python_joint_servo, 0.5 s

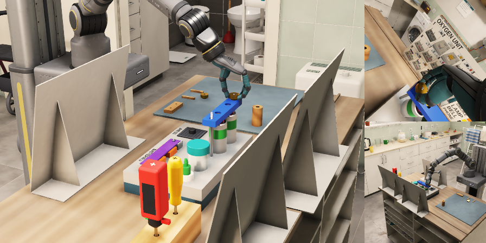R joints 31 44 15 73 16 33 -43, 625 -152 178, 0 0 -100, 99 16 0, 21, tips 13 22 104, 21 56 105, 6 56 105. Torso joints 583. Base. Camera 1119 -1451 689, -41 82 -39, 90 44 -1
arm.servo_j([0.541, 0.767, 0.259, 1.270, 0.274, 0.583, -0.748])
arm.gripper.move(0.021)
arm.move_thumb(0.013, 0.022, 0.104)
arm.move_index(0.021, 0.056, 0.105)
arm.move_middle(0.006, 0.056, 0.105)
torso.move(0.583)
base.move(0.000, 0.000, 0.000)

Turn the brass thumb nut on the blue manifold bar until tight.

arm.servo_j([0.208, 0.687, -0.116, 1.385, 0.181, 0.440, -0.141])
arm.gripper.move(0.004)
arm.move_thumb(0.015, 0.045, 0.096)
arm.move_index(0.018, 0.043, 0.101)
arm.move_middle(0.005, 0.045, 0.101)
